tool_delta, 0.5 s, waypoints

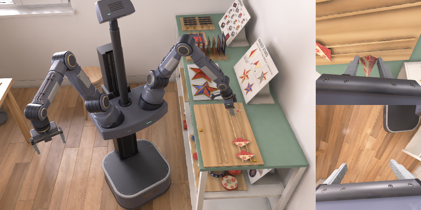R -537 1064 871, 0 100 0, 86 0 51, 110. L 416 1258 1277, 36 93 -6, 18 0 98, 45. Base. Camera 1355, -2 68 73, 100 3 0

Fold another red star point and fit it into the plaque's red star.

R500501500500500500500 L553642480511520540479 B500500499
